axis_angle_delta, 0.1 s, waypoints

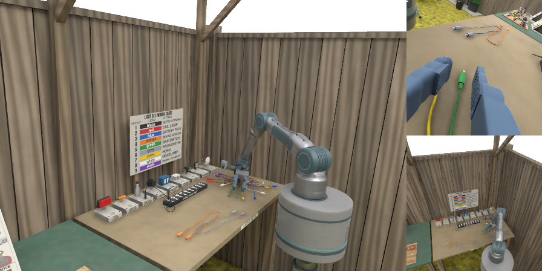R 471 -117 890, -23 90 -36, 95 29 12, 34. Base. Camera -196 1503 1619, 48 -85 -23, -87 -50 5

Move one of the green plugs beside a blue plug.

position: -0.3 0.5 -0.4; rotation: -0.24 -0.85 0.46 0.2; gripper: 1.6
base: 0.0 -0.1 0.0
